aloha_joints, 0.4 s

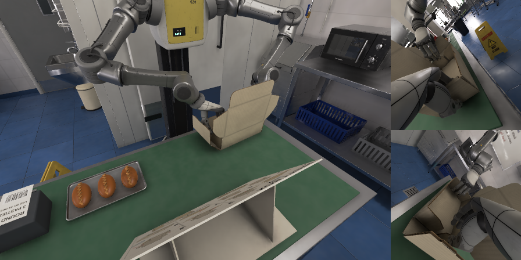R joints 47 51 -67 110 65 -40 -33, 612 -111 944, 33 3 -94, -2 100 2, 24, tips 15 30 134, 25 70 136, 7 71 135, -11 71 131. L joints 66 54 -108 106 33 -9 21, 572 124 889, 18 -3 -98, -16 99 -6, 3, tips 17 -42 133, 28 -60 134, 6 -63 135, -11 -66 130. Torso joints 861. Base. Camera 1112 -461 1420, -70 36 -62, 47 88 -2
[1.150, 0.946, -1.882, 1.841, 0.576, -0.159, 0.375, 0.03, 0.017, -0.042, 0.133, 0.028, -0.060, 0.134, 0.006, -0.063, 0.135, -0.011, -0.066, 0.130, 0.825, 0.892, -1.162, 1.913, 1.141, -0.698, -0.570, 0.23, 0.015, 0.030, 0.134, 0.025, 0.070, 0.136, 0.007, 0.071, 0.135, -0.011, 0.071, 0.131, 0.861, 0.000, 0.000, 0.000]

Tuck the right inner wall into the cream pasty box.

[1.146, 0.944, -1.881, 1.840, 0.577, -0.161, 0.376, 0.00, 0.016, -0.076, 0.115, 0.022, -0.043, 0.126, 0.005, -0.052, 0.130, -0.011, -0.059, 0.127, 0.854, 1.050, -1.056, 2.034, 1.432, -0.707, -0.555, 0.23, 0.015, 0.031, 0.134, 0.025, 0.071, 0.136, 0.006, 0.070, 0.135, -0.011, 0.070, 0.131, 0.861, 0.000, 0.000, 0.000]
